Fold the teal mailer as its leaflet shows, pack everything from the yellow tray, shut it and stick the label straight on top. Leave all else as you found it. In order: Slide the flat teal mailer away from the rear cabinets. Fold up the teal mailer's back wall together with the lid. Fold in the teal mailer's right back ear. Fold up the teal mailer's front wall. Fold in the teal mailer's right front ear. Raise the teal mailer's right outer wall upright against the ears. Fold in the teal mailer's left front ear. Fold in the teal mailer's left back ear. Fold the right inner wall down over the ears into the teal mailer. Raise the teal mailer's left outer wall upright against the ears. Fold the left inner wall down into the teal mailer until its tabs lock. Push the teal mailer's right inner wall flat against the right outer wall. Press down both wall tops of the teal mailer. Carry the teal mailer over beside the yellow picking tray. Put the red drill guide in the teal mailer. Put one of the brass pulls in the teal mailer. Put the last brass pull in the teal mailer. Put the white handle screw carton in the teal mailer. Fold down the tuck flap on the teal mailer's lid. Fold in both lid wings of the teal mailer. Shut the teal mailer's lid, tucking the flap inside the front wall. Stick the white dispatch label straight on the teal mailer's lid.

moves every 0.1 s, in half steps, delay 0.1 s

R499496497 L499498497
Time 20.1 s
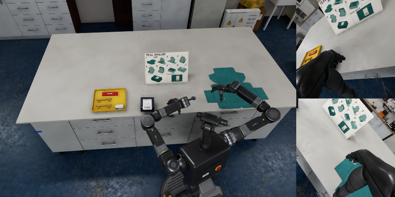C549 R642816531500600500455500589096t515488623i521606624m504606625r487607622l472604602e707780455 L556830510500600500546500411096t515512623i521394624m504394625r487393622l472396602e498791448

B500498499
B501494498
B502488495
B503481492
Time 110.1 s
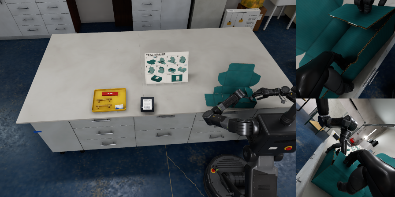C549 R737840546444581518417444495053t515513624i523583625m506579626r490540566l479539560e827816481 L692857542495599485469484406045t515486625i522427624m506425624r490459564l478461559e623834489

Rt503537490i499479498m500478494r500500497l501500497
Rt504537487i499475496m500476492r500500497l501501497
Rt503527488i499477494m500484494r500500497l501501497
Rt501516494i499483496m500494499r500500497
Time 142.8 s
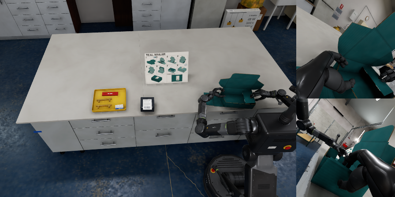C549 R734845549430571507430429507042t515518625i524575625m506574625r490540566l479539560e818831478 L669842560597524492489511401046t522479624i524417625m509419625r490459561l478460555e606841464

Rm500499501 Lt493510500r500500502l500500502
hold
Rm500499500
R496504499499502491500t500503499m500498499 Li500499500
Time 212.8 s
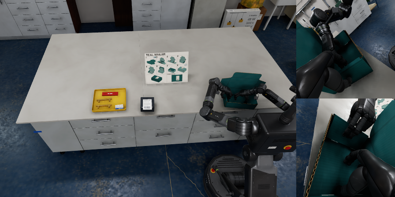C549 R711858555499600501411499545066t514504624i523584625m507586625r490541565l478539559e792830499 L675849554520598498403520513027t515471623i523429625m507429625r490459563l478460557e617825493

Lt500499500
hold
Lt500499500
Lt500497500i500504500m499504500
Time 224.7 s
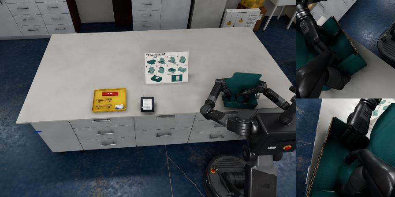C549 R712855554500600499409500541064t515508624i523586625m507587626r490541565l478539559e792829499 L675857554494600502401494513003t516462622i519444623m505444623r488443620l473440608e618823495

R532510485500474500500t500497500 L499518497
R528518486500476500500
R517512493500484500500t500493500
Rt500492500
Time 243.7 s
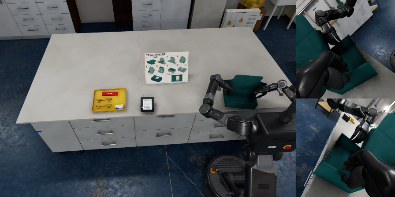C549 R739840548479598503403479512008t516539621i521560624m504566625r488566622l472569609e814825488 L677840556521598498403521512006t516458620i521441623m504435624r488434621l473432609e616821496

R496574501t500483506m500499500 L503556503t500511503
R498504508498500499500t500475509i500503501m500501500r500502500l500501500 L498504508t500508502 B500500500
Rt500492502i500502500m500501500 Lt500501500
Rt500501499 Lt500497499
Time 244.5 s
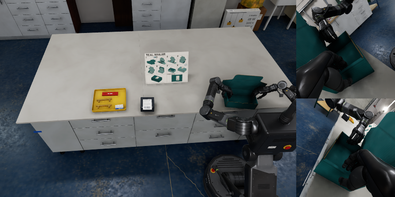C549 R740842549479598504403478512026t515526625i521567625m504567626r488568622l472569609e815825487 L677848555521598498403521512023t515472624i521435625m504435625r488434621l473432609e617824494

R495524496t501511498i500495499m500497499 L498508499t500493498i500504499m500502499
R495538494498498499500t500504499i500498499m500499499 L498512499t500498500i500501500m500501500
R495544494t501509498i500495499m500497499 L498514499t500501500i500499500
R497534495499498497500t500499500i500500501m500499500l500499500 L499512497t500503501
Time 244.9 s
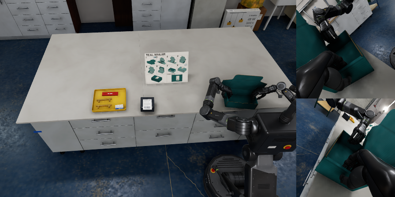C549 R739846549479598504403478512015t516533623i521563625m504565625r488565622l472568609e814827486 L677849556521598497403521512016t515468623i521438625m504436625r488435621l473433609e617825494

Rt500504499i500497500m500498500
R499502497t499494502i500502501m500501501
Ri501500500r500499500l500499500 Ll500501500
Rt500500501i500496500m500496500r500495500l500494500 Lt500495500i500505500m500505500r500504500l500505500
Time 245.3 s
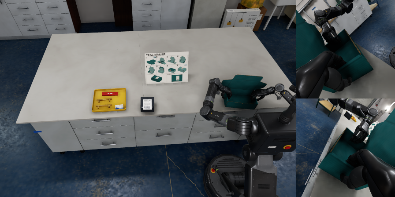C549 R739851548480598503403479511013t515535623i521562625m504563625r488565622l472567609e814828485 L677851556521598497403521512020t515471624i521436625m504436625r488436621l473433609e617825493

Rt500504500i500495500m500495500 Ll500505500
Rt500505500i500495500m500495500r500495500l500494500 Li500505500m500505500r500504500l500505500
Rt500504500i500495500m500495500r500495500l500494500 Lt500501500i500505500m500505500r500504500l500505500
Rt500499500i500495500m500495500r500495500l500494500 Li500505500m500505500r500504500l500505500
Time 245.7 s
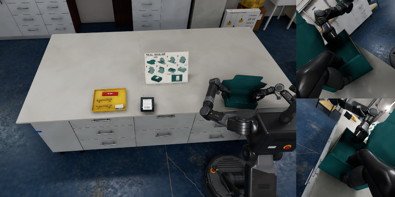C549 R739851548480598503403479511010t515534624i521558625m504559625r488560622l472561610e814828485 L677851555521598497403521512011t515467624i521440625m504441625r488439621l473438609e617825493

Ri500500499m500495500r500495500l500499500 Li500505500m500505500r500504500l500505500
Rt500502500i500499500m500499500r500499500l501499499 Li500504500m500500499r500504500l500501500
Rt502520494i499491497m500497498r500498499l501497499 Lt501483495i500508497m501504498r500507500l500502499
Rt504534485i499482493m501493496r500495498l500497499 Lt503469487i499515492m501508495l500503499
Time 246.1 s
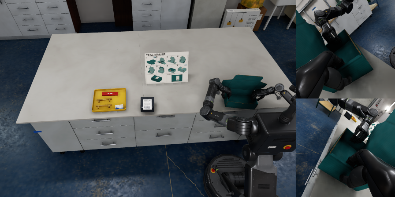C549 R739851548480598503403479511008t515533625i521557625m504556626r488556622l472558610e814828486 L677851555521598497403521512009t515469624i521445626m504445626r488444621l472442610e617825494

Rt505541477i498477489m501489494r500493497 Lt505461479i499520489m501511494r501506497
Rt505539478l501496499 Lt505463480r501508496l501503499
Rt505539478i496477489m500488494r501493497 Lt505463481i499520490m500511495
Lr501508497l502504499
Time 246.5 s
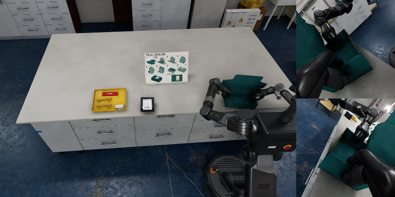C549 R739851548480598503403480511003t515537624i522555626m504556625r487556622l472558610e814828486 L677851555520598498403520512004t515464623i519446625m505445625r487445622l472443609e617825494

Ll501503499
R501486498 L500486500t505463480
R501468498 L500466500
R495448503499500502500 L495448496500496500500
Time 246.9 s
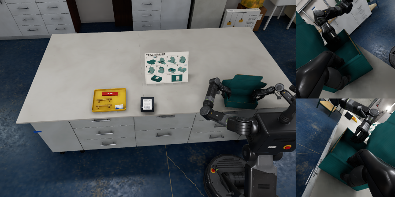C549 R739849548480598502403480510003t515537624i521555626m503555625r487556622l472558610e814828486 L677850556520598497403520512004t515465624i522446625m503446625r487445622l472443609e617825494

R487440507499496502500 L486440491500492500500
R482436511500492500500 L480438490501488498500
R479436512502492501500 L478438489501488498500r501509496
R479438512502492501500 L478438489501488498500
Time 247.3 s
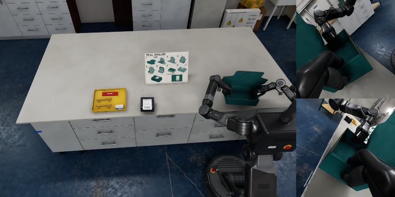C549 R737838550480598501402480506003t515537624i521555626m503555625r487556622l472558610e812824491 L674839554520598499402520508004t515465624i523446625m503446625r487446622l472443609e615822494

R480438510499492502500 L478436489498488499500
R480436510499492502500 L478436489498488499500
R479438512500494500500 L480436490500488500500
R485452508502496501500 L484452491501490498500
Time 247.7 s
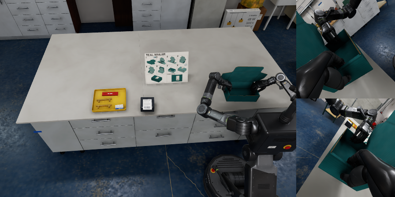C549 R732826552479598500402479500003t515537624i521555626m503555625r487556622l472558610e807818499 L670826553520598499402520501004t515465624i522446625m503446625r487446622l472443609e610818494

hold
R500492500
Ri498477488l500496499 L501498498500498500500
Lr502510495l501503499
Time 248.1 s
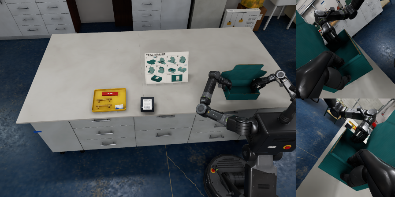C549 R731822553479598500402479497003t515537624i521555626m503555625r487556622l472558610e805814502 L669822552521598500402521499004t515465624i523446625m503446625r487446622l472443609e608816493

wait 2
B500501500
L501498498 B500503500
B500506500
B500510500
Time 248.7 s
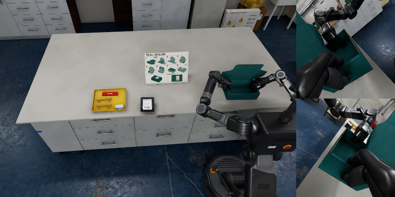C549 R731822553479598500402479497003t515536624i521554626m503555625r487556622l471558610e804814502 L668822552520598500402520498004t515465624i523446625m503446625r487446622l472443609e608816493

B500513500
B500516500
B501520501
B501523501
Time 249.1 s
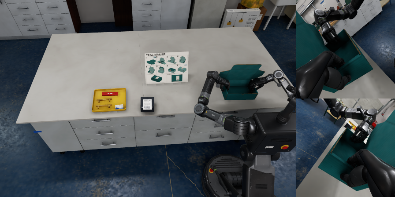C549 R726822553479598500402479497003t515536624i521554626m503555625r487556622l471558610e799814502 L664822552520598500402520498004t515465624i523446625m503446625r487446622l472443609e603816493

B500525501
Rt505539479l501495499 B500528500
B500532500
B501535501
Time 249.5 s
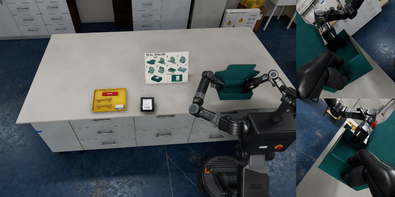C549 R715822553479598500402479497003t515536624i521554626m503555625r487556622l471558610e789814502 L653822552520598500402520498004t515465624i523446625m503446625r487446622l472443609e593816493

Lt505464481m501511494r502511494 B501538501
B501541501
B500543500
B500545501
